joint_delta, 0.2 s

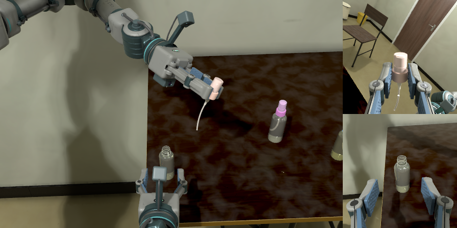R joints 71 36 -83 102 -49 27 -69, 473 75 93, 0 96 -26, 100 0 0, 62. L joints 97 67 -94 123 -6 -8 -59, 564 136 275, 68 -73 -6, -63 -62 46, 22. Torso joints 244. Camera 520 -424 717, -4 74 -67, 100 3 -2

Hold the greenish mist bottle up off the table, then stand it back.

R491472495476493492495500 L464499538490470530496494
